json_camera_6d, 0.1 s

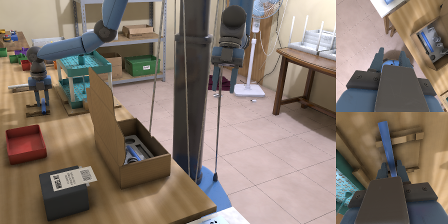R -573 -41 1465, -2 91 42, -93 13 -33, 28. L 171 -74 990, -15 99 -2, -95 -14 26, 43. Base. Camera 617, 2 -91 -42
{"right": {"position": [-0.573, -0.041, 1.465], "rotation": [0.358, 0.398, -0.845, -0.933, 0.130, -0.335], "gripper": 0.028}, "left": {"position": [0.171, -0.074, 0.990], "rotation": [-0.256, -0.060, -0.965, -0.955, -0.142, 0.262], "gripper": 0.043}, "base": [0.000, 0.000, 0.000]}

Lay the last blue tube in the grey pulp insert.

{"right": {"position": [-0.572, -0.042, 1.465], "rotation": [0.358, 0.397, -0.845, -0.934, 0.130, -0.334], "gripper": 0.011}, "left": {"position": [0.171, -0.074, 0.990], "rotation": [-0.256, -0.061, -0.965, -0.955, -0.142, 0.262], "gripper": 0.043}, "base": [0.000, 0.000, 0.000]}
